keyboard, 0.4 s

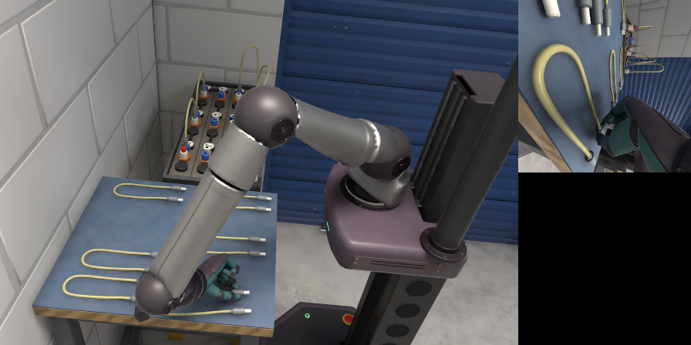R 16 777 582, 74 67 5, -7 0 100, 1, tips 15 34 124, 16 58 125, 7 44 65, -10 41 57, -21 41 52. Base. Camera 792, 5 61 79, 100 -9 0

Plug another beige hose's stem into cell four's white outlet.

> d4 r37 s6 i4 e2 j6 x1 thumb 0 4 -1 index 1 -4 -1 middle 0 1 -1 ring -1 1 0
